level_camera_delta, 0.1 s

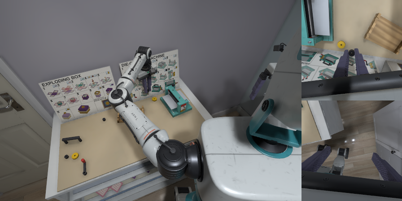R 511 528 499, 0 100 0, 100 0 -1, 128. L -57 658 716, 0 100 0, -80 0 -61, 17. Base. Camera 784, -4 73 69, 100 6 0

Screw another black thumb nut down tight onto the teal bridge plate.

R500500500 L543485512500482500483 B500500500
